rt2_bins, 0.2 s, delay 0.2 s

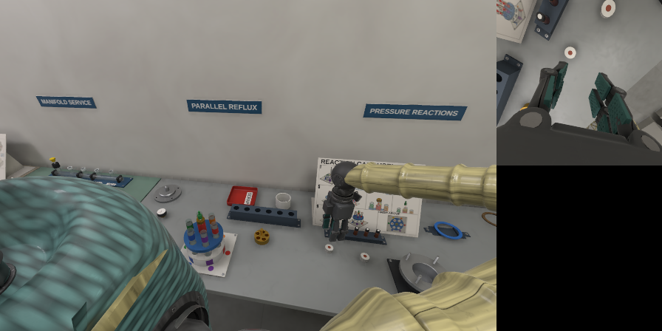R 644 -320 154, -1 1 -100, -90 -43 1, 48. Base. Camera 24 -238 789, 79 29 -54, 32 -95 -4

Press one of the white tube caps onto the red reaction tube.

0 136 97 109 127 129 142 145 128 128 128
